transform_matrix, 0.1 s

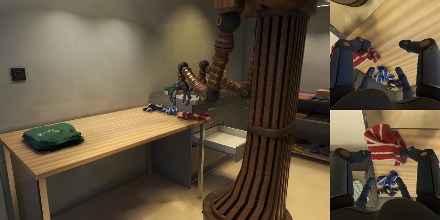R 565 -191 979, 17 0 -99, 70 70 12, 111, tips 0 -65 178, 67 0 178, 0 66 179, -67 0 179. L 602 21 965, 13 -1 -99, -16 99 -3, 110, tips 0 66 179, 66 0 179, 0 -64 179, -65 0 179. Base. Camera -573 1440 1319, 67 -71 -22, -73 -68 0
right matrix: -0.691 0.704 0.166 0.565 0.714 0.700 0.002 -0.191 -0.115 0.120 -0.986 0.979; gripper: 0.111; thumb: 0.000 -0.065 0.178; index: 0.067 0.000 0.178; middle: 0.000 0.066 0.179; ring: -0.067 0.000 0.179
left matrix: -0.979 -0.160 0.128 0.602 -0.162 0.987 -0.006 0.021 -0.125 -0.027 -0.992 0.965; gripper: 0.110; thumb: 0.000 0.066 0.179; index: 0.066 0.000 0.179; middle: 0.000 -0.064 0.179; ring: -0.065 0.000 0.179
base: 0.000 0.000 0.000

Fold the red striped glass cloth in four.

right matrix: -0.691 0.705 0.157 0.567 0.714 0.700 -0.001 -0.212 -0.111 0.112 -0.988 0.979; gripper: 0.098; thumb: 0.000 -0.056 0.177; index: 0.052 0.000 0.176; middle: 0.000 0.051 0.177; ring: -0.053 0.000 0.177
left matrix: -0.993 -0.031 0.111 0.613 -0.032 0.999 -0.006 0.002 -0.111 -0.010 -0.994 0.962; gripper: 0.099; thumb: 0.000 0.057 0.179; index: 0.057 0.000 0.179; middle: 0.000 -0.059 0.179; ring: -0.059 0.000 0.179
